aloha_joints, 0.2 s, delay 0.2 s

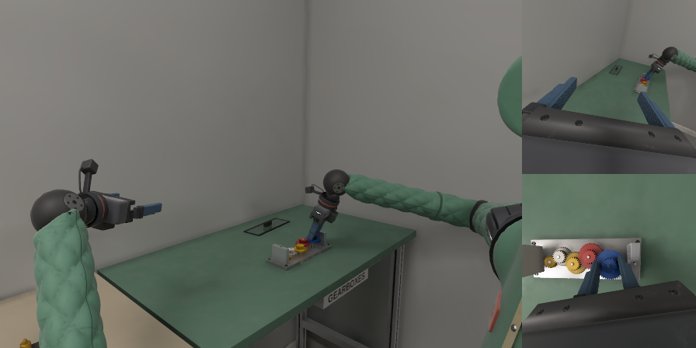R joints -17 77 27 122 71 -85 -147, 608 -606 61, 38 -5 -93, -13 -99 0, 33. L joints 57 13 -25 90 94 -69 138, 881 -59 284, 10 -98 -16, -99 -8 -12, 110. Torso joints 563. Base. Camera 272 560 502, 41 -89 -18, -91 -42 -1
[0.992, 0.227, -0.441, 1.569, 1.634, -1.203, 2.411, 1.00, -0.303, 1.340, 0.471, 2.129, 1.248, -1.488, -2.572, 0.30, 0.563, 0.000, 0.000, 0.000]

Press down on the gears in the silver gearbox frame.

[0.992, 0.226, -0.442, 1.570, 1.632, -1.202, 2.412, 1.00, -0.262, 1.405, 0.450, 2.073, 1.303, -1.472, -2.584, 0.63, 0.564, 0.000, 0.000, 0.001]
